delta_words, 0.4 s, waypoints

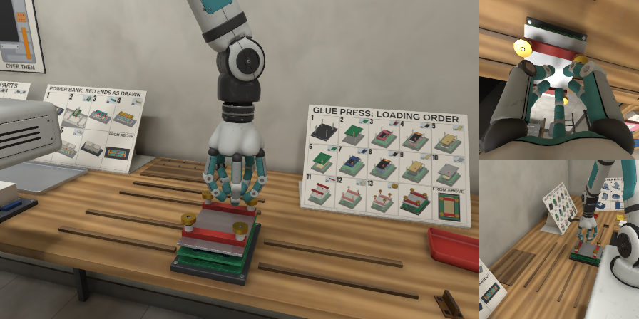R 1 242 504, 0 100 0, 61 0 -79, 34, tips 0 -25 147, 23 -7 146, 15 20 147, -15 21 147, -24 -8 146. Base. Camera 361, 1 32 95, 100 -4 0

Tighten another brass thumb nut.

R left 18 near 13 ccw 46 close 1t500501500i500500500m500499500r500500500l500500500 B500500500
